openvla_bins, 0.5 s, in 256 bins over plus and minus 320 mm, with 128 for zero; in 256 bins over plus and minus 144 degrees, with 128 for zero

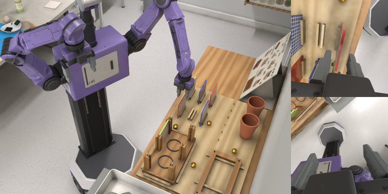R -244 -91 1284, 2 70 72, -81 43 -40, 94. L 201 -10 1824, 1 70 71, -89 -31 32, 34. Base. Camera 1454, -1 -70 -72

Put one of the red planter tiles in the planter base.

128 128 128 128 128 128 255 128 145 146 128 128 128 93 128 128 128
